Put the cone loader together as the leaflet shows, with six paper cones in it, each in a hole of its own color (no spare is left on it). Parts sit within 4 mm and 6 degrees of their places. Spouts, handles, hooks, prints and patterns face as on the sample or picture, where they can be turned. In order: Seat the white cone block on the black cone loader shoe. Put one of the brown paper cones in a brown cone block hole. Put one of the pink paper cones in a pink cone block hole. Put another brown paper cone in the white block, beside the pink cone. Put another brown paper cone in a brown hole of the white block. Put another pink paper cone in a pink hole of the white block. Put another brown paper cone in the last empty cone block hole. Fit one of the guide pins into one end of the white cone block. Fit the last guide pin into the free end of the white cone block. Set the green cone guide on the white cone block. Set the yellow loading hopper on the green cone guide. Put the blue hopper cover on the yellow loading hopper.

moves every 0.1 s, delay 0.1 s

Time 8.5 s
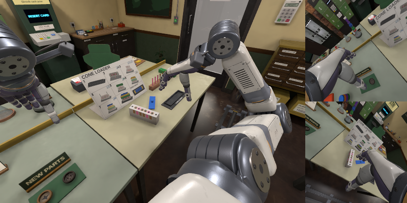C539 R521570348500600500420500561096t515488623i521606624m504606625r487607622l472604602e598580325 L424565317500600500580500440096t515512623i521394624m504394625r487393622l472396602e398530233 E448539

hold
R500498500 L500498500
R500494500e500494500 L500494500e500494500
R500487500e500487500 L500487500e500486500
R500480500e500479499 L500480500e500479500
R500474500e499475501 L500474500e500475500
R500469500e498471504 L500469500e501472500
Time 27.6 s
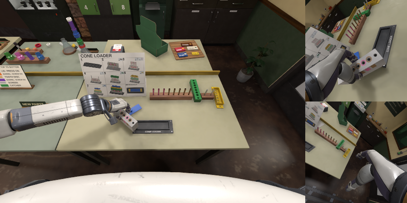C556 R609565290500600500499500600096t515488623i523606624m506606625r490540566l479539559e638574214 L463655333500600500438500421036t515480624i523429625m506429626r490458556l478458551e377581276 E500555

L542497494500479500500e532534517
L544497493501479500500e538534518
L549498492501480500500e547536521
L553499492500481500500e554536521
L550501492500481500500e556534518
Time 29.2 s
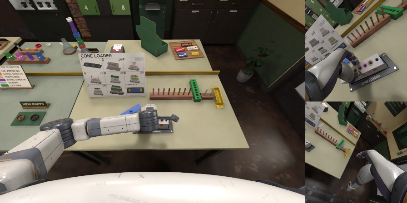C556 R609565290500600500499500600096t515488623i523606624m506606625r490540566l479539559e638574215 L501656328501600501503501400026t514474623i523435624m506432625r490457556l478458551e419612290 E500555

L498501499t504474492i499510497m499514495
L498494499t503487496i500500499m500504497r500501502l500501501
L497493499499502501500t501507501i501486501m500490500r500502506l501502506
L497493500500504500500t501520501i501478501m500482500r500504507l501502505
L497499499500505500500t499526503m500481502r500502507l501501506
L497500499500505500500t500515500
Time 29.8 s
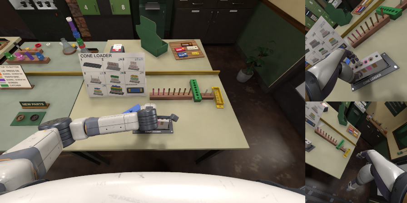C556 R609565290500600500499500600096t515488623i523606624m506606625r490540566l479539559e638574215 L500653328500600500500500400051t515484624i524418626m506419625r490460562l479461556e418611290 E500555

Lr500500502l500500502
Lm500499500r500500502l500500501
Ll500500501
hold
hold
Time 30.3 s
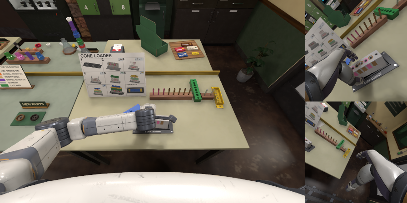C556 R609565290500600500499500600096t515488623i523606624m506606625r490540566l479539559e638574215 L500654328500600500497500400066t515494624i524413625m506413625r490460566l478461559e416610290 E500555

hold
L501502505494500502500
L502504510487499504500
L503505515483499505500e517491517
L503506514482499505500
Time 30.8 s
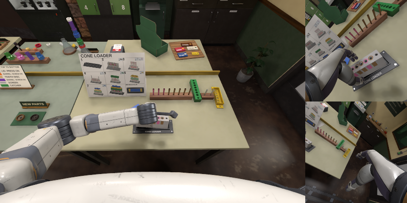C556 R609565290500600500499500600096t515488623i523606624m506606625r490540566l479539559e638574215 L500655330496599487498487401066t515494624i524413625m506413625r490460566l478461560e420609293 E500555

L503509510485499504500
L502512504489499502500
L499514499
L499514497
L499512497
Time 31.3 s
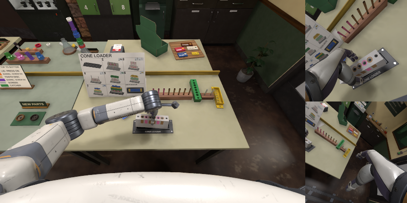C556 R609565290500600500499500600096t515488623i523606624m506606625r490540566l479539559e638574215 L501659332494596472499472404066t515494624i524413625m506413625r490460566l478461560e424608295 E500555

L499509498
hold
hold
hold
Lt500494500i500505500m500505500
hold
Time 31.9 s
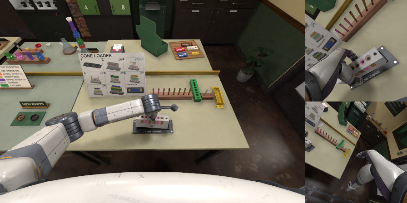C556 R609565290500600500499500600096t515488623i523606624m506606625r490540566l479539559e638574215 L500662331494596472499472404064t515493624i524414625m506414625r490460566l478461560e424610294 E500555

Lt500494500i500505500m500505500
Lt500495500i500505500m500505500
Lt500496500i500505500m500505500
Lt500496500i500505500m500505500
Lt500496500i500505500m500505500
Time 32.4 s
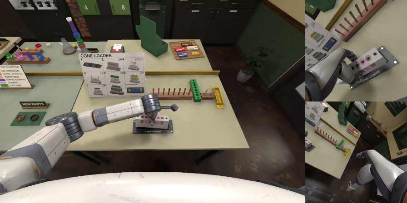C556 R609565290500600500499500600096t515488623i523606624m506606625r490540566l479539559e638574215 L500662331494596472499472404048t515485624i524422625m506422626r490460566l478461560e424610294 E500555

Lt500496500i500505500m500505500
Lt500497500i500505500m500505500
Lt500496500i500505500m500502500
Lt500494499i500503499m500504498r500500499
Lt501478495i499510497m500511496r500500498l501500498
Lt503464488i498518495m499518493r500500497
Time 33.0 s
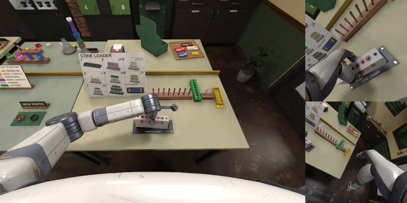C556 R609565290500600500499500600096t515488623i523606624m506606625r490540566l479539559e638574215 L500662331494596472499472404038t515480624i524427625m506427625r490460566l478461559e424609294 E500555

Lt504460485i497521494m499520492r500500497l501500497
Lt504460485i497522494m499521492r500500497
L500496499502500500500r500500497l501500497
L500493497505500499500r500500497
L501491495510499498500t504460484r500500497l500500498
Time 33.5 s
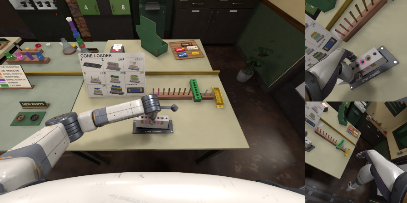C556 R609565290500600500499500600096t515488623i523606624m506606625r490540566l479539559e638574214 L500662330494596473499473404036t515479624i523428625m506428625r490460561l479461555e423610294 E500555

L501492493513498497500r500499497l500500498
L501494491515498496500
L501494491515498496500r500499498l500499498e491505491
L501495493513498497500e494504493
L501496496509498498500e496502495
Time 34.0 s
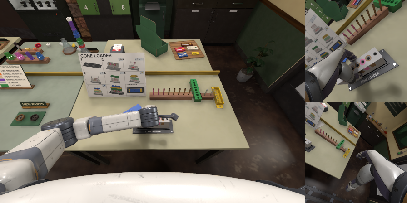C556 R609564290500600500499500600096t515488623i523606624m506606625r490540566l479539559e638574215 L501660328499600495501495400036t515479624i523428625m506428625r490460558l479460552e420612290 E500555

L500499497505499499500r499499499l500499499e498502497
hold
hold
Lr500498499l500499500
hold
hold
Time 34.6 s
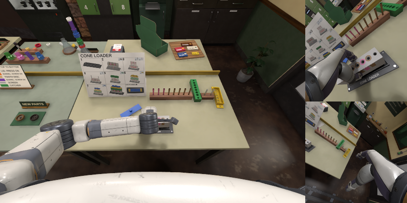C556 R609564290500600500499500600096t515488623i523606624m506606625r490540566l479539559e638574215 L501659327500600501502501400036t515479624i523428625m506428625r490457556l478458551e419613288 E500555

L501500500499501499500
L501503500499502499500
L500505500
L500506500
L500506500
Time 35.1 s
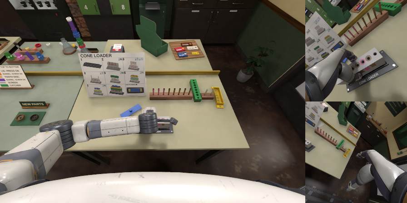C556 R609564290500600500499500600096t515488623i523606624m506606625r490540566l479539559e638574215 L501661327501600500501500400036t515479624i523428625m506428625r490457556l478458551e418613288 E500555

L500507500
L500507500
L500505499
L500502499
hold
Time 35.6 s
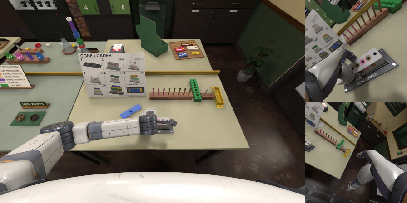C556 R609564290500600500499500600096t515488623i523606624m506606625r490540566l479539559e638574215 L501665327501600500501500400036t515479624i523428625m506428625r490457556l478458551e418614287 E500555

hold
Rt500511501i500485501m500488500 L500500500t501479495i499511498m500511497
Lt500501500i500501500m500501500
Rt500513501i500488500m500488500 Lt500502500i500498500m500498500
Rt500512500i501489500m500488500 Lt500503500i500496500m500496500
Rt500512500i501488500m500488500 Lt500510500i500490500m500490500r500501502l500501501
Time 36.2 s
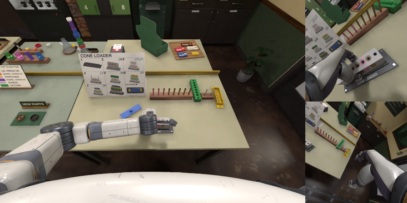C556 R609564290500600500499500600070t515503625i523587625m506590625r490540566l479539559e638574215 L501665328501600500501500400042t515482624i523426626m506426625r490457556l478458551e418614287 E500555

Rt500511500i500488500m500488500 L500498500t500512500i500489500m500489500r500503503l501502505
Rt500511500i500488500m501488500 L500491500t500508500i500494500m500493500r500502506l500501503
Rt500510500i500489500m501488500 L498482500t500501500m500498500r500501504l501502503
Rt500510500i500494500m500489500 L491473500500504500500i501500500l501502503e487487507
Rt500509500i500496500m500495500 L481467502500508500500r500500502e474480507
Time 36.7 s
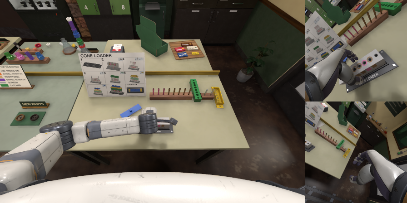C556 R609565290500600500499500600034t515520625i524569626m507571626r490540566l479539559e638574215 L500659327501600500499500400060t515491624i523416626m506416625r490460562l479461556e417612288 E500555

Rt500503499i500496499m500497499 L467466504500510500500r500500502e460473503
Rt501516496i499490498m500491497r500501498l500500498 L456468505500509500500r500500502l500500502e452471495
Rt500506499i499497499m500497499r500501500l500500499 L449472505500508500500r500500502e447468488
Rt501515496i499494498m499493498r500501498l500500498 L448475505500507500500r500500502e447466483
Rt499493502i501506501m500504502r500500501l500500501 L447477505500508501500r500500502l500499501
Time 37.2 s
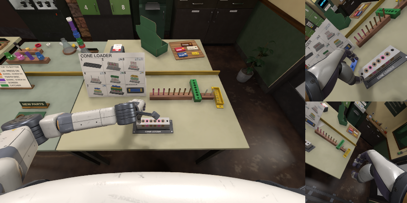C556 R609565290500600500499500600014t516533623i523562624m506564624r490540565l479539558e638574215 L483646329501600500486500401060t515491624i524416626m506416625r490460565l479462559e400601287 E500555

L446477506500508501500
L446477506500509500500
L446477506500509500500
L446477505500509500500
L447477506500509500500
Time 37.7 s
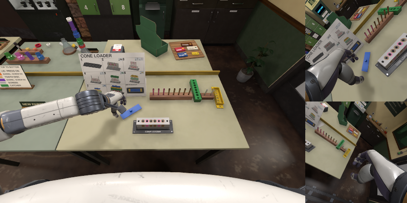C556 R609565290500600500499500600026t515526624i524567625m506567625r490540566l478539559e638574215 L456634332500600500471500404060t515491624i524416626m506416625r490460566l478461560e374580271 E500555

L449478505500508500500
L455481505500507500500
L465486504499506500500
L476490503
L486494502500502500500
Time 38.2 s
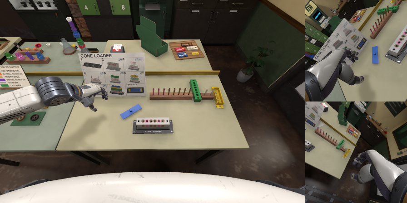C556 R609565290500600500499500600026t515526624i524567625m506567625r490540566l478539559e638574215 L437626333500600500461500408060t515491624i524416626m506416625r490460566l478461560e365567258 E500555

L492497501500501501500
hold
L498499500
hold
L500500500
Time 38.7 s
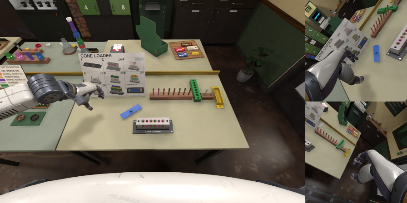C556 R609565290500600500499500600026t515526624i524567625m506567625r490540566l478539559e638574215 L434625334500600500460500408060t515491624i524416626m506416625r490460566l478461560e364565255 E500555

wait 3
R501500501
R505502502501501501500
R510504504502503502500e497509499
R516507506503505504500e495515499
R522509509503506505500e494519500
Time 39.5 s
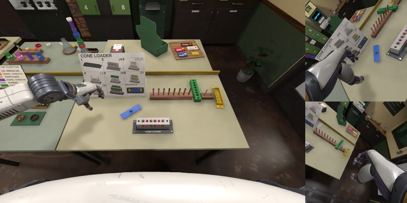C556 R612566291498600502502498600026t515526624i524567625m506567625r490540566l478539559e637577214 L434625334500600500460500408060t515491624i524416626m506416625r490460566l478461560e364565255 E500555

R527514512504506506500e491524500
R532520515504507507500e489529501
R534528517504508508500e486534503
R535536519504509508500e483538507
R533545523503509508500e480542512
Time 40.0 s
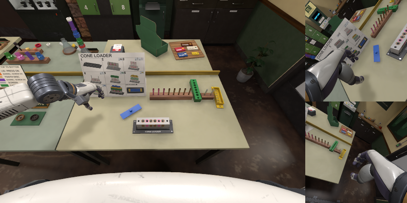C556 R624574298487599508513494599026t515526624i524567625m506567625r490540566l478539559e633587215 L434625334500600500460500408060t515491624i524416626m506416625r490460566l478461560e364565255 E500555

R529554528502507508500e477544517
R521562533500505508500e474544523
R512569539499503508500e471544529
R499573545498501507500e468543535
R486574553498498505500e466541541
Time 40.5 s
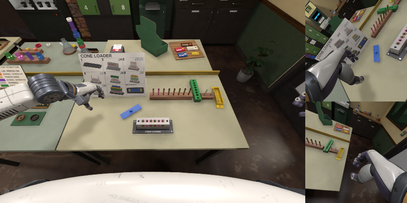C556 R634606315473596510523496597026t515526624i524568625m506567625r490540566l478539559e619611227 L434625334500600500460500408060t515491624i524416626m506416625r490460566l478461560e364565255 E500555

R471572559497495503500e463536546
R457567564497491501500e462531550
R445560566497488499500e460524552
R435550567498486496500e460519553
R429538565499484494500e460512553
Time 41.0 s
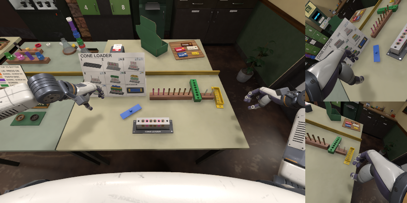C556 R613636343470596500508502600026t515526624i524568625m506567625r490540566l478539559e601624250 L434625334499600500460500408060t515491624i524416626m506416625r490460566l478461560e364565255 E500555

R424528563501483492500e461507552
R425518558502482490500e463501548
R427510553503483489500e465497544
R434502545503484489500e469494540
R440497538504485489500e473493534
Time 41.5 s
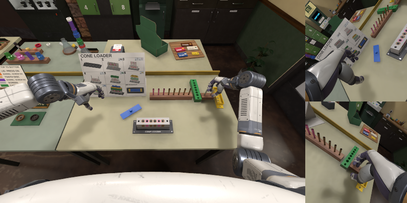C556 R582645367484599496483502598026t515526624i524568625m506567625r490540566l478539559e587626269 L434625334500600500460500408060t515491624i524416626m506416625r490460566l478461560e364565255 E500555

R449494531504487490500e477493528
R458493525504490492500e481493522
R469494518503492494500e485494516
R480496511502495496500
R491498505
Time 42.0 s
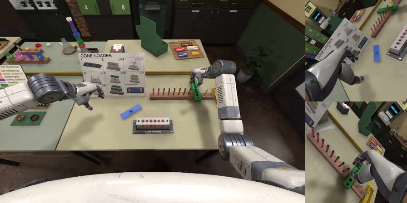C556 R562642380499600499465500594026t515526624i524568625m506567625r490540566l478539559e577622282 L434625334500600500460500408060t515491624i524416626m506416625r490460566l478461560e364565255 E500555

hold
R500500500
R500500500500500500500
hold
R500502500
R501510499
R501520499
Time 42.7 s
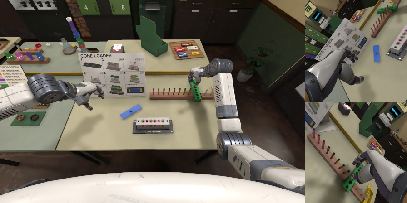C556 R560642381500600500464500593026t515526624i524568625m506567625r490540566l478539559e575621283 L434625334500600500460500408060t515491624i524416626m506416625r490460566l478461560e364565255 E500555

R501528499e504505491
R500531500e510503491
R501529499e510502492
R500523499500499500500
R500513500
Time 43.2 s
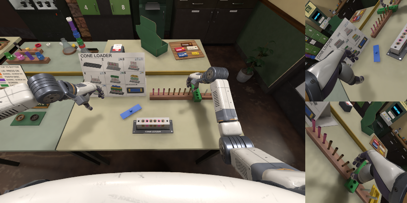C556 R561655380500600499464500593026t515526624i524568625m506567625r490540566l478539559e578623279 L434625334500600500460500408060t515491624i524416626m506416625r490460566l478461560e364565255 E500555

hold
hold
hold
Rt500502500m500498500
Rt500506500i500496500m500495500
Rm500494500
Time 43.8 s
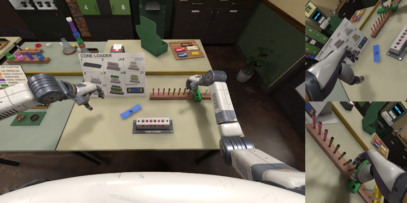C556 R561657381500600500463500593024t515527624i524567625m506566626r490540566l478539559e578623279 L434625334500600500460500408060t515491624i524416626m506416625r490460566l478461560e364565255 E500555

Rt500505500i500496500m500494500
Rt500504500i500496500m500494500
Rt500504500i500496500m500494500
Rt500504500i500495500m500494500
Rt500504500i500495500m500494500
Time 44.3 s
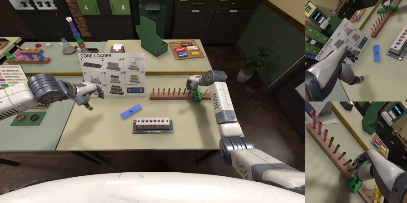C556 R561657381500600500463500593008t515535624i524560625m506556626r490540566l478539559e578623279 L434625334500600500460500408060t515491624i524416626m506416625r490460566l478461560e364565255 E500555

Rt500505500i500495500
Rt500505500i499495500m500497499
Rt500502499i499499500
Rt501503498i499499499m500498499r500500498l500500499
Rr500500497l500500498
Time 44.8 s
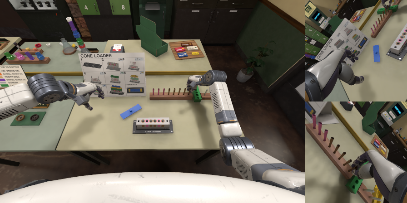C556 R561657381500600500463500593001t515538625i524557626m507551625r490540566l478539559e578623279 L434625334500600500460500408060t515491624i524416626m506416625r490460566l478461560e364565255 E500555

R500495500t501505499i499496499m500497500
R500486500t500505499r500501498l501501498
R500472500
R500459499
R495450494
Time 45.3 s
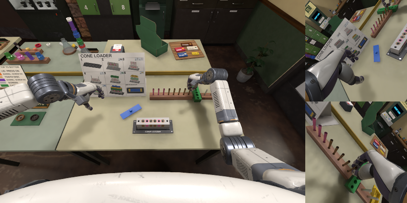C556 R561651381500600500463500593000t515538624i524557626m507549626r490541563l479540556e579622281 L434625334500600500460500408060t515491624i524416626m506416625r490460566l478461560e364565255 E500555

R489448487
R479458476500500500500
R471470467
R464485459
R461493456
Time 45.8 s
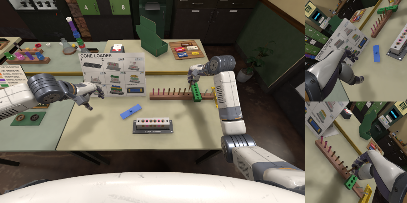C556 R552631371500600501463500593000t515538624i524557626m507549626r490541562l479540556e578624278 L434625334500600500460500408060t515491624i524416626m506416625r490460566l478461560e364565255 E500555

R460498455e497513477
R461500456e499511478
R461500456
R462500456e496509482
R461500456e499507484
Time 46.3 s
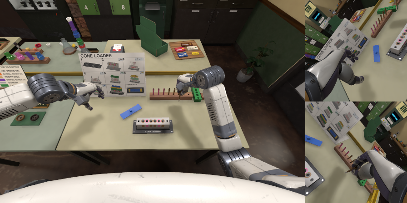C556 R536630352500600500463500593000t515538624i524557626m507549626r490541562l479540556e576629270 L434625334500600500460500408060t515491624i524416626m506416625r490460566l478461560e364565255 E500555

R460502455e496507484
R463506458e496506484
R467512462e501505485
R476517473e504503486
R486519484
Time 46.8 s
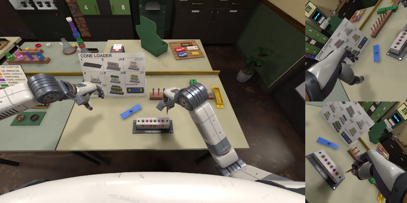C556 R519632332500600500463500593000t515538624i524557626m507549626r490541562l479540556e575632262 L434625334500600500460500408060t515491624i524416626m506416625r490460566l478461560e364565255 E500555

R495516495
R499512499
R500507500
hold
hold
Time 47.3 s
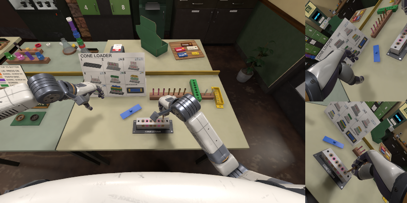C556 R515638327500600500463500593000t515538624i524557626m507549626r490541562l479540556e576633257 L434625334500600500460500408060t515491624i524416626m506416625r490460566l478461560e364565255 E500555

Rt499505499i500496499r500500499
R502502500502500502500
R503503500503500504500
R503504499503500504500
R502504500
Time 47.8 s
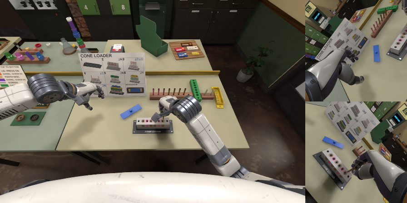C556 R515639327497600502463497593000t514539625i525556626m507549626r490541562l479540556e578633254 L434625334500600500460500408060t515491624i524416626m506416625r490460566l478461560e364565255 E500555

R501508500
R500513501
R500520500
R500526500
R500529499
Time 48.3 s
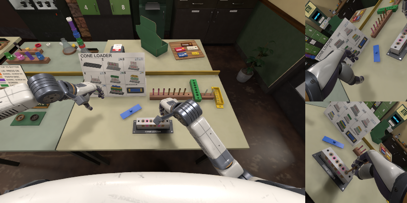C556 R516645327496600503463496593000t514539625i525556626m507549626r490541562l479540556e580633249 L434625334500600500460500408060t515491624i524416626m506416625r490460566l478461560e364565255 E500555

R500527500
R500522500
R500515500t502504499
R500508500
hold
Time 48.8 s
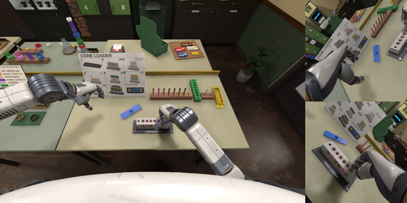C556 R516656327496600503463496593000t514539625i525556626m507549626r490541562l479540556e581634246 L434625334500600500460500408060t515491624i524416626m506416625r490460566l478461560e364565255 E500555

hold
hold
R500500500t500502499i499498499
Rt499500500i500499500
R500499500t500498500i500502500m500502500
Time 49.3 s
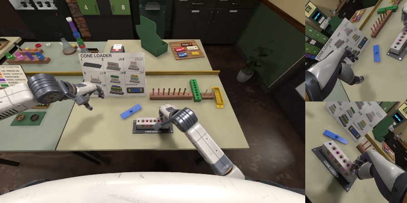C556 R516656327496600503463496593000t514538625i524556626m507549626r490541562l479540556e581634246 L434625334500600500460500408060t515491624i524416626m506416625r490460566l478461560e364565255 E500555

R500498500t500496500i500504500m500505500
R500491500t500490500i500510500m501516500r500500501l500500501
R500483502t501489500i499512500m500518500r500500502l500500502
R499474510499500500500i499507500m500513500l500499502
R497470521499500499500t501497500i499502499m499505500r500500502l500499502
